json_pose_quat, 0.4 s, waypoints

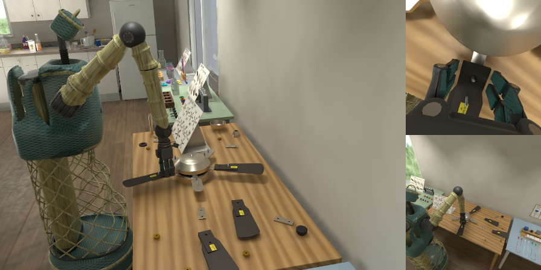R 543 -356 838, 1 0 -100, 31 -95 0, 67. Base. Camera 534 -1983 1708, 12 92 -39, 99 -14 -4
{"arm": {"position": [0.543, -0.356, 0.838], "rotation": [0.000, 0.987, 0.158, 0.004], "gripper": 0.067}, "base": [0.000, 0.000, 0.000]}

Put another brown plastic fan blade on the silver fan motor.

{"arm": {"position": [0.549, -0.361, 0.870], "rotation": [0.000, 0.985, 0.171, 0.004]}}
